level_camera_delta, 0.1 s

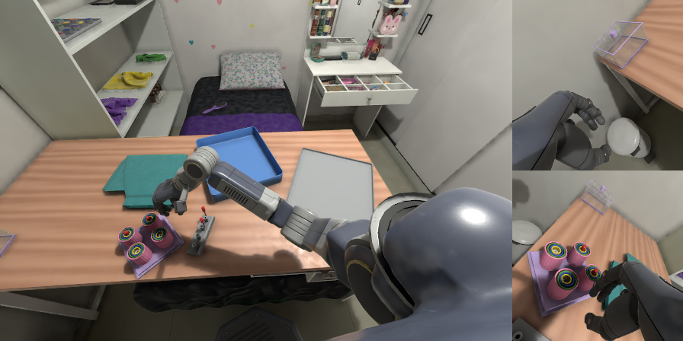R -254 549 313, -6 100 -4, -100 -5 7, 23, tips 15 28 124, 24 66 125, 6 66 125, -10 40 66, -22 39 60. L -579 498 -19, 0 100 0, 98 0 -19, 29, tips 14 -25 124, 24 -69 125, 6 -69 125, -10 -40 66, -21 -39 60. Base. Head -26 49. Camera 665, 0 75 66, 100 0 0

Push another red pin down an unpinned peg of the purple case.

R550504500503499495501t500500500i500501500m500501500r500500500l500500500 L500500500500500500499t500500500m500500500r500500500l500500500 B500500500
